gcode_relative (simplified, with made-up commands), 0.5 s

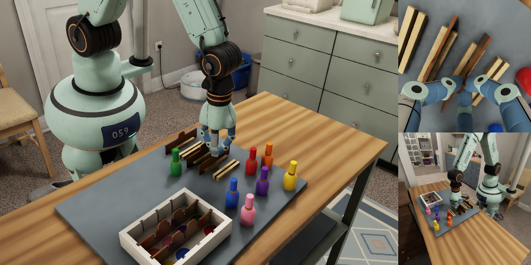R 423 54 60, 0 0 -100, 100 3 0, 0, tips 0 -10 146, 5 3 146, -5 3 145. Base. Camera 880 -487 586, -58 60 -55, 71 70 1

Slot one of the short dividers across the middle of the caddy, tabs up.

G91 G1 X3.5 Y-10.3 Z63.9 A0.0 B0.0 C-3.5 S43.1
M100 (thumb) 0.0 2.5 -2.7
M100 (index) -2.3 -1.5 -4.2
M100 (middle) 2.0 -1.1 -4.5
